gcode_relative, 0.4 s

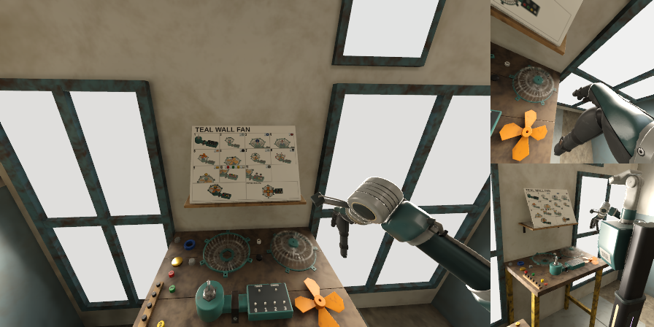R 531 -146 284, 0 -4 -100, 100 -1 0, 96, tips 15 -12 123, 21 106 124, 4 106 125, -13 107 122, -28 104 102. Base. Head 17 23. Camera 78 18 660, 90 27 -34, 28 -96 1

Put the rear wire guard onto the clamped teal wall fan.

G91 G1 X0.2 Y0.3 Z-8.2
